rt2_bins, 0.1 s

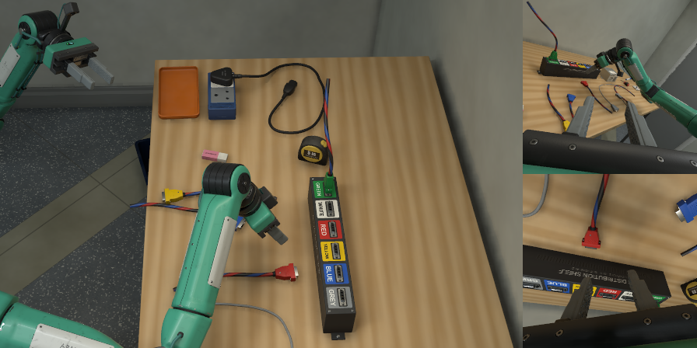R 689 -409 122, 45 -18 -87, 18 98 -10, 50. L 562 45 274, 14 -98 -12, -93 -18 33, 44. Camera 27 -1163 1429, 42 51 -75, 79 -62 2

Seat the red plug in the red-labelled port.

0 128 124 121 131 131 120 140 128 128 128 128 128 128 153
